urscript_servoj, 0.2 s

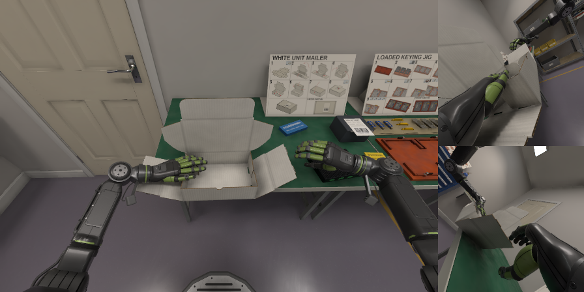R joints 16 46 -7 73 135 -76 -111, 483 -298 103, 48 66 -58, -3 68 74, 64, tips 15 7 125, 21 87 126, 4 86 125, -12 87 122, -27 88 109. L joints 12 24 -9 91 88 -71 -65, 447 119 13, 9 -52 -85, -32 80 -51, 26, tips 49 -106 74, 27 -141 100, 4 -153 101, -18 -145 97, -40 -123 85. Torso joints 446. Base. Head 0 47. Camera 99 -2 585, 68 0 -73, 0 -100 0
servoj([0.2749, 0.8076, -0.1251, 1.2672, 2.3605, -1.3292, -1.9366]) # right
rq_move(85) # right
set_thumb([0.015, 0.007, 0.125]) # right
set_index([0.021, 0.087, 0.126]) # right
set_middle([0.004, 0.086, 0.125]) # right
set_ring([-0.012, 0.087, 0.122]) # right
set_little([-0.027, 0.088, 0.109]) # right
servoj([0.2173, 0.4105, -0.1549, 1.5800, 1.5403, -1.2414, -1.1415]) # left
rq_move(185) # left
set_thumb([0.049, -0.106, 0.074]) # left
set_index([0.027, -0.141, 0.100]) # left
set_middle([0.004, -0.153, 0.101]) # left
set_ring([-0.018, -0.145, 0.097]) # left
set_little([-0.040, -0.123, 0.085]) # left
set_torso([0.446])
set_base([0.000, 0.000, 0.0000])
set_head([-0.0009, 0.8188])

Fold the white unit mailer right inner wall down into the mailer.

servoj([0.2697, 0.7727, -0.1348, 1.2386, 2.3399, -1.3317, -1.9719]) # right
rq_move(70) # right
set_thumb([0.015, 0.004, 0.125]) # right
set_index([0.021, 0.090, 0.126]) # right
set_middle([0.004, 0.089, 0.125]) # right
set_ring([-0.012, 0.090, 0.122]) # right
set_little([-0.027, 0.091, 0.109]) # right
servoj([0.2215, 0.4082, -0.1667, 1.5504, 1.5269, -1.2476, -1.1233]) # left
rq_move(182) # left
set_thumb([0.051, -0.105, 0.075]) # left
set_index([0.026, -0.143, 0.097]) # left
set_middle([0.004, -0.154, 0.101]) # left
set_ring([-0.018, -0.145, 0.098]) # left
set_little([-0.042, -0.114, 0.094]) # left
set_base([0.000, 0.000, 0.0001])
